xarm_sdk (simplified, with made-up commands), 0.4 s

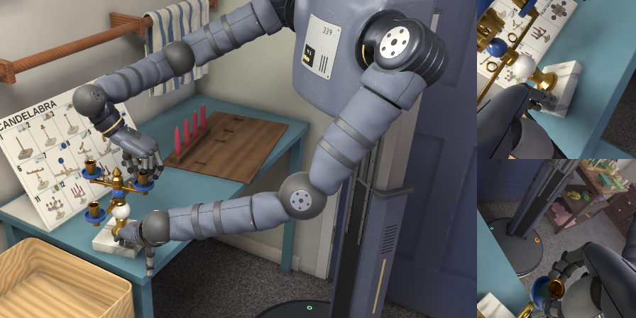R 496 -136 223, 0 0 -100, -89 45 0, 25, tips 15 27 125, 24 67 125, 6 66 125, -10 40 66, -21 39 59. L 533 -66 36, 11 -15 -98, -11 98 -16, 96, tips 15 12 123, 21 -106 124, 4 -106 125, -13 -107 122, -28 -104 102. Base. Camera 735 935 882, -36 -79 -49, -91 40 3
right.set_servo_cartesian([495.9, -135.6, 223.1, -180.0, 0.1, -116.6])
right.set_gripper_position(217)
right.move_thumb(15.1, 26.8, 124.6)
right.move_index(23.7, 67.1, 124.8)
right.move_middle(6.1, 65.7, 124.8)
right.move_ring(-9.7, 40.5, 65.7)
right.move_little(-21.0, 39.4, 59.3)
left.set_servo_cartesian([533.3, -65.7, 35.9, -170.9, 5.4, -173.0])
left.set_gripper_position(850)
left.move_thumb(15.0, 12.1, 123.0)
left.move_index(20.9, -106.1, 124.1)
left.move_middle(4.1, -106.4, 125.4)
left.move_ring(-12.6, -106.9, 121.5)
left.move_little(-28.2, -104.4, 102.2)
base.move(0.0, 0.0, 0.0)

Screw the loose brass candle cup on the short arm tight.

right.set_servo_cartesian([495.8, -135.7, 223.2, -179.6, 0.1, -128.1])
right.set_gripper_position(191)
right.move_thumb(15.1, 25.2, 124.4)
right.move_index(23.7, 58.9, 125.7)
right.move_middle(6.1, 64.4, 124.9)
right.move_little(-20.7, 39.4, 59.3)
left.set_servo_cartesian([533.3, -65.7, 36.0, -170.9, 5.4, -173.0])
left.set_gripper_position(849)
left.move_thumb(15.0, 12.0, 123.1)
left.move_index(20.8, -105.1, 123.9)
left.move_middle(4.1, -106.0, 125.1)
base.move(0.0, -0.2, 0.0)
